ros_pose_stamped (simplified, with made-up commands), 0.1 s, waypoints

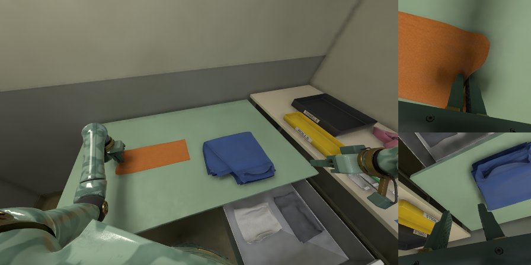R 462 -315 1028, 50 17 -85, -34 94 0, 44. L 384 506 825, 4 -5 -100, -51 86 -6, 6. Base. Head 15 46. Camera 131 21 1415, 67 18 -72, 26 -97 0
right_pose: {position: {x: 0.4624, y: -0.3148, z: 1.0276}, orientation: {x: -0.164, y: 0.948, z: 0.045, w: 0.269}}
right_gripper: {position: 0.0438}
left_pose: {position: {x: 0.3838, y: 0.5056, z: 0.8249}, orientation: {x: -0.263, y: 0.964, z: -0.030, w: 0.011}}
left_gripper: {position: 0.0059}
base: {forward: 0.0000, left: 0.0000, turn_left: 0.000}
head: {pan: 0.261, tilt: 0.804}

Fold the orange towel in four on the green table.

right_pose: {position: {x: 0.4624, y: -0.3151, z: 1.0276}, orientation: {x: -0.165, y: 0.948, z: 0.044, w: 0.269}}
left_pose: {position: {x: 0.3851, y: 0.5008, z: 0.8549}, orientation: {x: -0.264, y: 0.964, z: -0.035, w: 0.013}}
left_gripper: {position: 0.0051}
base: {forward: 0.0000, left: 0.0000, turn_left: -0.001}
head: {pan: 0.255, tilt: 0.802}
